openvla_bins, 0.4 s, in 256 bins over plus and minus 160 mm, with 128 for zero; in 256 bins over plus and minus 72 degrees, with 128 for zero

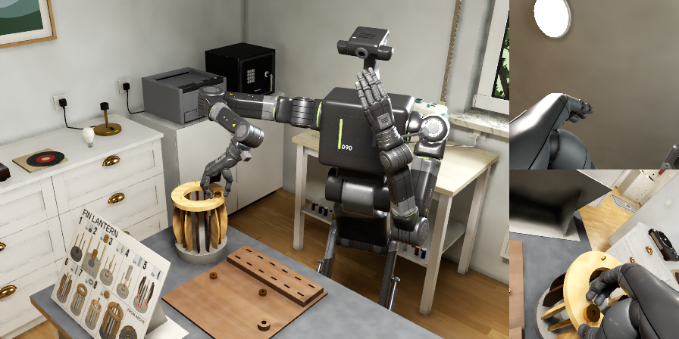R -119 78 1674, 0 90 44, -100 4 -9, 32, tips 15 23 124, 24 69 125, 6 71 126, -10 41 63, -22 39 58. L 328 -244 1475, -34 -82 47, 22 42 88, 96, tips 15 12 123, 21 -106 124, 4 -106 125, -13 -107 122, -28 -104 102. Base. Camera 1885, 0 -90 -44

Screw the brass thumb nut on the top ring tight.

128 127 129 128 60 94 86 128 128 128 128 128 128 128 128 128 128 128 130 129 128 129 128 127 129 128 128 128 255 128 128 128 128 128 128 128 128 128 128 128 128 128 128 128 128 128 128
